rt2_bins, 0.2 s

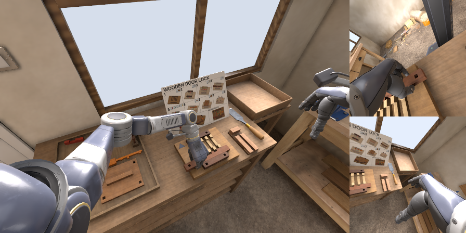R 530 -240 409, 0 0 -100, 100 0 0, 96, tips 15 -12 123, 21 106 124, 4 106 125, -13 107 122, -28 104 102. L 478 56 48, 1 -1 -100, 67 74 0, 15, tips 15 -25 124, 15 -67 125, 7 -44 67, -9 -40 59, -21 -40 54. Base. Head 20 45. Camera 112 26 729, 66 24 -71, 34 -94 0

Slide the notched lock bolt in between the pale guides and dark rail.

0 128 128 128 128 128 128 0 128 128 128 128 128 128 128 128 128 128 128 128 128 128 128 137 119 128 128 128 128 253 128 128 128 128 128 128 128 128 127 128 127 128 128 127 127 128 128 128 128 128
